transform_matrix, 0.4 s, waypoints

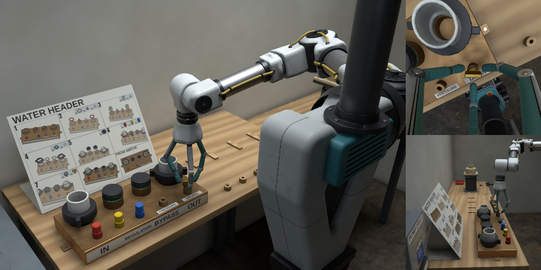R 520 -130 86, 0 0 -100, -86 -51 0, 38, tips 0 -25 199, 22 12 200, -22 13 200. Base. Camera -284 510 787, 67 -58 -47, -65 -76 1
matrix: 0.510 -0.860 -0.002 0.520 -0.860 -0.510 0.001 -0.130 -0.002 0.001 -1.000 0.086; gripper: 0.038; thumb: 0.000 -0.025 0.199; index: 0.022 0.012 0.200; middle: -0.022 0.013 0.200
base: 0.000 0.000 0.000

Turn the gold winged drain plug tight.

matrix: 0.509 -0.861 -0.002 0.520 -0.861 -0.509 0.001 -0.130 -0.002 0.001 -1.000 0.085; gripper: 0.026; thumb: 0.000 -0.020 0.199; index: 0.016 0.009 0.200; middle: -0.016 0.009 0.200
